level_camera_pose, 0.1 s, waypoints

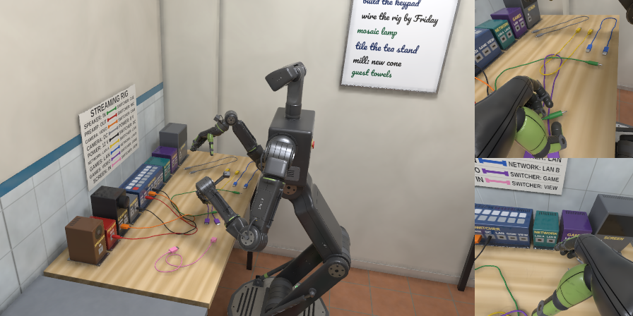R -146 847 1911, -22 88 -42, -87 2 50, 96, tips 15 -12 123, 21 106 124, 4 106 125, -13 107 122, -28 104 102. L -50 960 1592, 42 88 22, 45 0 -89, 14, tips 17 -26 106, 17 -68 108, 6 -43 74, -10 -40 66, -22 -39 60. Base. Camera 1826, 2 42 91, 100 -4 0
R463712728478588458413502550096t500500500i500500500m500500500r500500500l500500500 L488740648542588522545500411014t500500500i500500500m500500500r500500500l500500500 B500500500

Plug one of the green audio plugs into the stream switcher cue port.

R464711728478588458414502551096 L488740648542588522546501411014t500500501 B499500500
